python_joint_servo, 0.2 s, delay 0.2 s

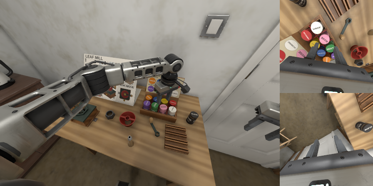R joints 107 89 -109 117 -91 88 -123, 340 -400 172, 0 0 -100, 48 88 0, 49. L joints 80 -2 -83 65 78 -92 101, 480 -62 142, 0 0 -100, -58 81 0, 49. Torso joints 436. Base. Head 9 43. Camera 122 12 514, 72 11 -68, 15 -99 0
right.servo_j([1.869, 1.546, -1.903, 2.043, -1.582, 1.536, -2.148])
right.gripper.move(0.049)
left.servo_j([1.403, -0.034, -1.447, 1.127, 1.360, -1.612, 1.769])
left.gripper.move(0.049)
torso.move(0.436)
base.move(0.000, 0.000, 0.000)
head.move(0.149, 0.750)

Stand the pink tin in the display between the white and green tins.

right.servo_j([1.867, 1.546, -1.906, 2.043, -1.584, 1.532, -2.148])
left.servo_j([1.486, 0.171, -1.380, 1.387, 1.454, -1.728, 1.822])
torso.move(0.437)
head.move(0.152, 0.750)
